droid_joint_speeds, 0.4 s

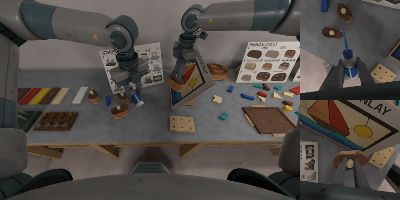R joints 113 34 -106 105 -72 82 142, 580 -157 217, 0 0 -100, -97 -26 0, 20. L joints 109 27 -93 127 -73 85 137, 431 68 219, 0 0 -100, 62 -79 0, 37. Torso joints 740. Base. Head 0 52. Camera 131 -4 579, 62 0 -79, 0 -100 0

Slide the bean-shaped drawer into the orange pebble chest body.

[0.00, 0.03, 0.00, 0.02, 0.00, 0.00, -0.01, 1.00, 0.01, -0.03, 0.00, -0.01, 0.01, 0.00, 0.02, 0.79, 0.000, -0.012, -0.066, 0.175, 0.00, 0.00]
